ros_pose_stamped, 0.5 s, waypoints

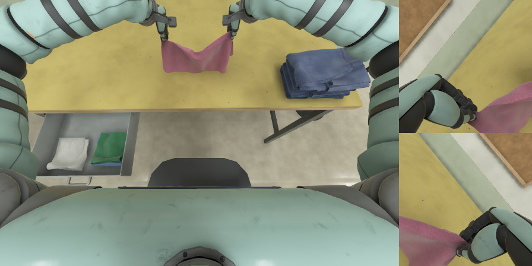R 590 -107 999, 10 2 -99, 98 16 10, 0, tips 8 33 104, 17 41 104, 2 46 105. L 578 117 1000, 10 0 -100, -99 8 -10, 0, tips 11 -34 104, 19 -41 105, 3 -40 105. Base. Head 0 63. Camera 128 0 1323, 32 0 -95, 0 -100 0
right_pose: {position: {x: 0.5897, y: -0.1069, z: 0.9991}, orientation: {x: 0.648, y: 0.760, z: 0.041, w: 0.032}}
right_gripper: {position: 0.0000}
right_thumb: {thumb_x: 0.0079, thumb_y: 0.0327, thumb_z: 0.1040}
right_index: {index_x: 0.0174, index_y: 0.0406, index_z: 0.1039}
right_middle: {middle_x: 0.0017, middle_y: 0.0463, middle_z: 0.1053}
left_pose: {position: {x: 0.5778, y: 0.1170, z: 1.0002}, orientation: {x: -0.679, y: 0.732, z: -0.034, w: 0.036}}
left_gripper: {position: 0.0000}
left_thumb: {thumb_x: 0.0112, thumb_y: -0.0342, thumb_z: 0.1042}
left_index: {index_x: 0.0186, index_y: -0.0408, index_z: 0.1051}
left_middle: {middle_x: 0.0029, middle_y: -0.0398, middle_z: 0.1053}
base: {forward: 0.0000, left: 0.0000, turn_left: 0.000}
head: {pan: -0.001, tilt: 1.100}

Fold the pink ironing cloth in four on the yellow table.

right_pose: {position: {x: 0.5903, y: -0.1155, z: 1.0004}, orientation: {x: 0.708, y: 0.704, z: 0.035, w: 0.035}}
right_thumb: {thumb_x: 0.0174, thumb_y: 0.0663, thumb_z: 0.0851}
right_index: {index_x: 0.0163, index_y: 0.0230, index_z: 0.0930}
right_middle: {middle_x: 0.0041, middle_y: 0.0343, middle_z: 0.0994}
left_pose: {position: {x: 0.5937, y: 0.1169, z: 1.0000}, orientation: {x: -0.705, y: 0.707, z: -0.037, w: 0.041}}
left_thumb: {thumb_x: 0.0176, thumb_y: -0.0668, thumb_z: 0.0848}
left_index: {index_x: 0.0146, index_y: -0.0177, index_z: 0.0917}
left_middle: {middle_x: 0.0041, middle_y: -0.0284, middle_z: 0.0985}
base: {forward: 0.0002, left: -0.0001, turn_left: 0.000}
head: {pan: -0.002, tilt: 1.099}
